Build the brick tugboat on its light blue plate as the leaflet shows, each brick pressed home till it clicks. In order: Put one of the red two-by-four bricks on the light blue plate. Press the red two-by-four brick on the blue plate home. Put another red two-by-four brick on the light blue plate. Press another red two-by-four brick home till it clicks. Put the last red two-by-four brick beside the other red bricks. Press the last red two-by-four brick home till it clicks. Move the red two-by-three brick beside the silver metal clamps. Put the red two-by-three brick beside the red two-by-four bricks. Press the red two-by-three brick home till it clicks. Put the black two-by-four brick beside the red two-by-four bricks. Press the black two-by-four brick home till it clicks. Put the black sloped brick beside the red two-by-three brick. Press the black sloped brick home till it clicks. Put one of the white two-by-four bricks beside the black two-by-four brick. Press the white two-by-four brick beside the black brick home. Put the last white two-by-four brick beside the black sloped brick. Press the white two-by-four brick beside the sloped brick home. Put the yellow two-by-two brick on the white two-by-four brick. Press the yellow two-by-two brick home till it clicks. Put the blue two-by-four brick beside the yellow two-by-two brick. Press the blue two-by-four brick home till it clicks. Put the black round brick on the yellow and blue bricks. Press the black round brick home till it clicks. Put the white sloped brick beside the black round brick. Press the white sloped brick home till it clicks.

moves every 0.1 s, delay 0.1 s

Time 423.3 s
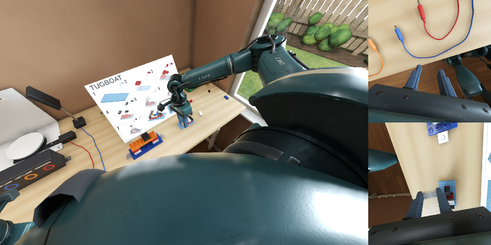C553 R501626344513597482441522578031e562544344 L399623238501600500600499509038e378537173 E463554

R497516526499502499500
R494510513
hold
R499500500
hold
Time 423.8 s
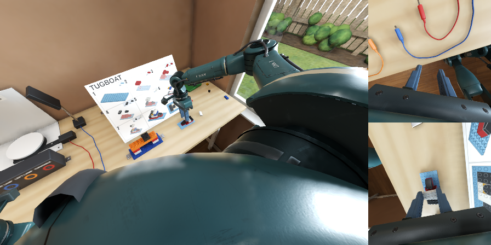C553 R500631354514597480443524579031e558546345 L399623238501600500600499509038e378537173 E463554

hold
R500502499500500499500
R500503499
R500506499
R500507500501500500500
hold
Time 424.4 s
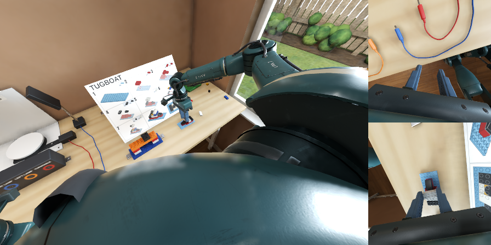C553 R500633353514597480444525579031e557547345 L399623238501600500600499509038e378537173 E463554

hold
R500501500
R500499500
R501499500
R502499501
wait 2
